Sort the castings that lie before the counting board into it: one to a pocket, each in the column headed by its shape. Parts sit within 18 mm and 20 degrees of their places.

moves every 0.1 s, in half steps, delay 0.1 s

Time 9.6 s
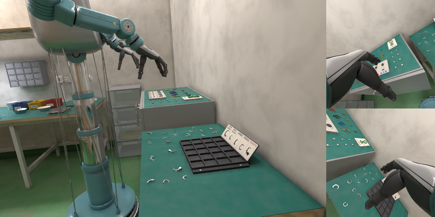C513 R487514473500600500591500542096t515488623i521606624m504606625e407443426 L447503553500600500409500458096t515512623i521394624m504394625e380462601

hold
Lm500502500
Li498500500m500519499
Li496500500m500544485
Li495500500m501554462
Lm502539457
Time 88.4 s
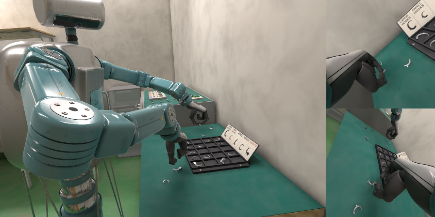C513 R506585401500600500553500585007t518531607i518563608m507543574e463523316 L543585495500600500401500485000t518462606i520448608m507456565e467522542

R493524504 L502496425500494500500
R493526504 L502496406501492502500m500500499
R493526504e503506505 L502496396500490500500e543510422
R497524502 L501496395500490500500i501504497e540506415
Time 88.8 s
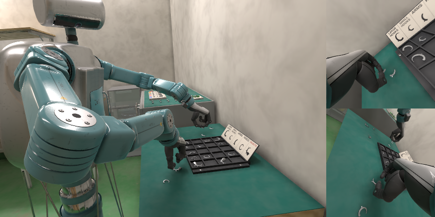C513 R505590402500600500553500585007t518531607i518563608m507543574e463526317 L543584477500600500402500480000t518462606i520448608m507455564e475525530

R500518500 L500496393500490500500m500500499e534508409
R500518500 L500500393500490500500e529510405
R500514500 L501502395502490499500e523508399
R500510500 L502504396502490499500i500505497e517506394
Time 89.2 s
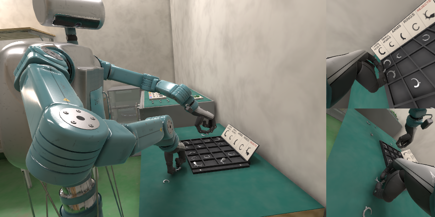C513 R505594402500600500553500585007t518531607i518563608m507543574e463527318 L544584454500600500404500472000t518462606i520448608m507455563e481527510

R500506500 L502510396500490500500t501495498e508506390
L501516402499492498500e500506393
R500504500 L502516425499494498500
L500514452499496498500
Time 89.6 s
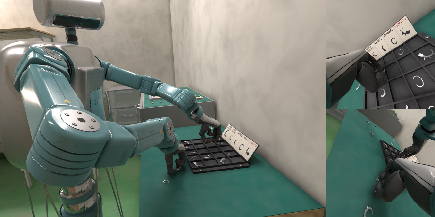C513 R505594402500600500553500585007t518531606i518563607m507543574e463527318 L544587435500600500406500466000t518462607i520448608m507455563e482528488

L500510478500498500500
Ri500500501
hold
hold
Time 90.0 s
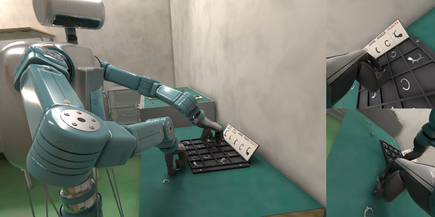C513 R505594402500600500553500585007t518531606i518563607m507543574e463527318 L544588432500600500406500466000t518462607i520448608m507455563e481528484

Ri500501501
Rt500503500i500498501 L500502500t500496498i500504497
Rt500505500i500495500 L500510500t500499499i500501499
L502516499t500501500i500499500
